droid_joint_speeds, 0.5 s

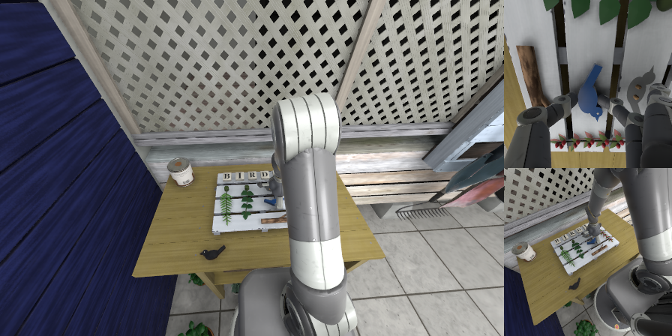R joints -18 27 -21 122 7 39 -23, 505 -4 68, 0 0 -100, 100 -4 0, 34, tips 0 -30 176, 30 111 168, 0 27 178, -30 114 166. Torso joints 901. Base. Camera 21 152 810, 70 -4 -71, -6 -100 0

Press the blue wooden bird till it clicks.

[-0.03, -0.07, -0.03, -0.01, -0.07, 0.09, 0.02, 0.72, 0.000, -0.007, 0.000, 0.000, 0.011, -0.011, 0.000, 0.009, 0.001, 0.000, 0.015, -0.009, 0.000, 0.000, 0.000, 0.000]
